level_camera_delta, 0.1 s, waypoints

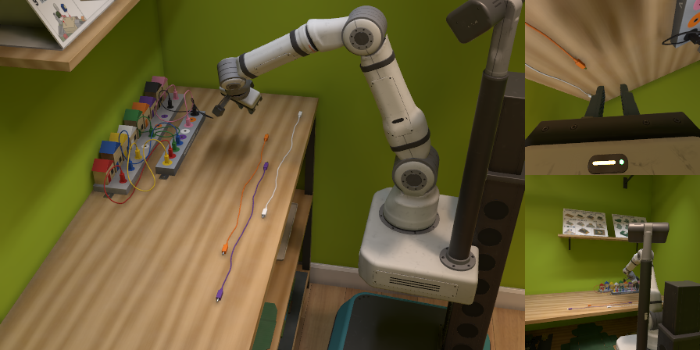R -58 967 1737, 15 78 60, -83 -23 50, 25. Base. Camera 1080, -1 57 82, 100 1 0

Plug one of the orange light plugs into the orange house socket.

R545541458522472467500 B500500500
